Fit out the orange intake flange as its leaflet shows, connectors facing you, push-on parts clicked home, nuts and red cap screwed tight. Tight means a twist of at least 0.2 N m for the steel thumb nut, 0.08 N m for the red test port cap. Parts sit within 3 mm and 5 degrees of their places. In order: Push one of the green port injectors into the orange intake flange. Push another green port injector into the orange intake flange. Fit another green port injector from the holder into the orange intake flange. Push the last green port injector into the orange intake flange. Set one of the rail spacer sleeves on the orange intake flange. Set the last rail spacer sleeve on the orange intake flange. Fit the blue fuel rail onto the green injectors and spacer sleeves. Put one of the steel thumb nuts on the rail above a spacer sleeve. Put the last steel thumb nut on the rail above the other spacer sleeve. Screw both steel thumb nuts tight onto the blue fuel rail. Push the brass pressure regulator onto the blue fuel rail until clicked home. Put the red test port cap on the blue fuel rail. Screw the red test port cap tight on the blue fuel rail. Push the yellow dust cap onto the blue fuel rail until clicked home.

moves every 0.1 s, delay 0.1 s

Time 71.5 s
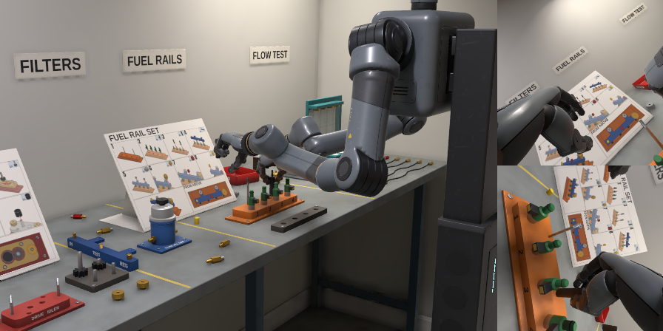C513 R521623722506587549401500514015t517529624i525560625m506562625r487542557e626571723 L484597680461579547550561439040t517482624i526425624m506425624r487460566e559580565

Rt500493500i501510500m500508500r500499505
Rt500495500r500499505
Rr500499506
Rr500499505
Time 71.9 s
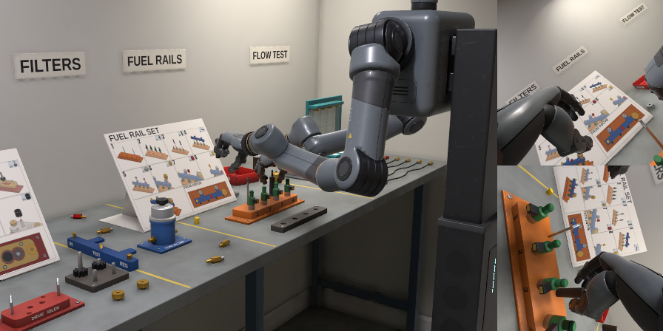C513 R521623722506587549401499514030t516523624i526570625m506570625r487541562e626571723 L484597680461579547550561439040t517482624i526425624m506425624r487460566e559580565

R500498500
R500488499i500499499r500500502
R501477501
R505467506499500502500
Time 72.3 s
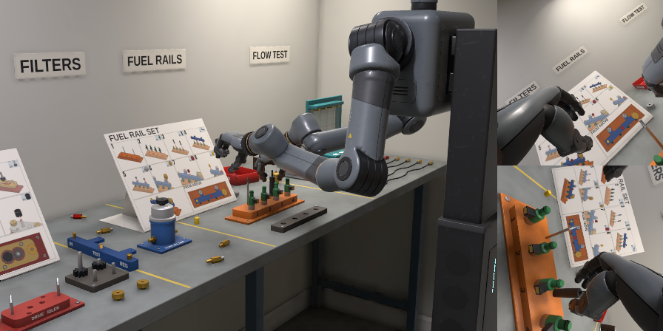C513 R521619722506587549401499514031t516523624i526570625m506570625r487540566e626571724 L484597680461579547550561439040t517482624i526425624m506425624r487460566e559580565

R511462514498500504500
R519469523496500506500
R524479532494500508500
R527486535494500509500
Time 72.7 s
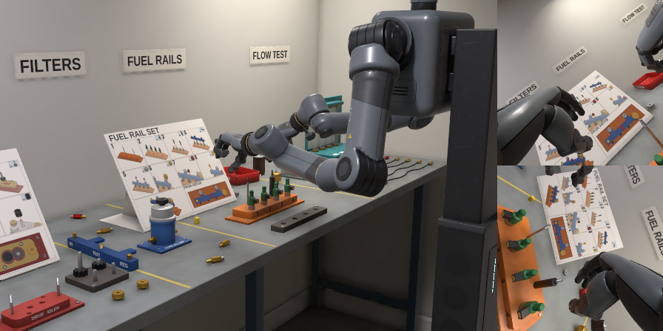C513 R526605729500589545401493514030t516523624i526570624m506570625r487540566e634568729 L484597680461579547550561439040t517482624i526425624m506425624r487460566e559580565

R527488536494501510500e546482511
R527489535494502510500e545480508
R526489535495501510500e543480504
R526489534495501510500e541480500
